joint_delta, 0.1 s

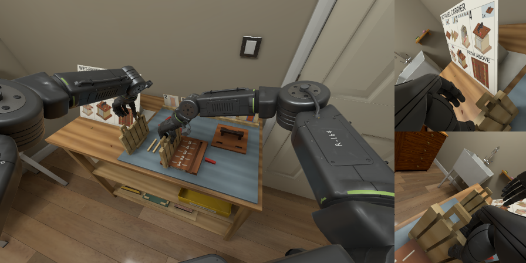R joints 96 25 -108 87 108 -37 -18, 548 17 119, 1 3 -100, 31 95 3, 8, tips 13 25 105, 18 47 106, 3 45 105, -10 42 103, -23 40 92. L joints 107 11 -125 58 84 -76 97, 685 164 180, 0 0 -100, -63 -77 0, 32, tips 13 -17 104, 18 -61 105, 3 -62 105, -10 -63 102, -23 -64 92. Torso joints 708. Base. Head -12 44. Camera 134 -17 562, 70 -15 -70, -21 -98 0

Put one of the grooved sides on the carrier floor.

R488501512474513487468492t501539480i498475486m501492496r501494497l501499500 L499499500497500500499499t500500500i500500501m500500500r500500500l500500500 B500500500
